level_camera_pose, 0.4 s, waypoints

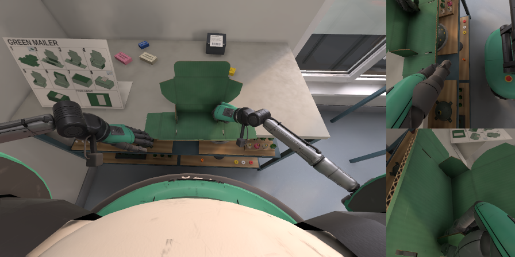R 119 587 367, -2 92 39, -92 -17 35, 0, tips 15 38 122, 21 48 125, 5 49 123, -12 50 121, -27 52 109. L -245 486 163, -35 91 -21, -76 -41 -50, 30, tips 56 -104 74, 26 -144 97, 4 -154 102, -18 -145 97, -39 -119 90. Base. Head 2 60. Camera 1385, 0 88 47, 100 0 0
R530647342498592539408483535000t500500500i500500500m500500500r500500500l500500500 L439621291465591479424459450030t500500500i500500500m500500500r500500500l500500500 B500500500 E500500

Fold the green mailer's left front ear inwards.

R530652341498593537408484535000t506538478i497474485m500491495r501495498 L438623288465591477423458452030l499496495 E500499
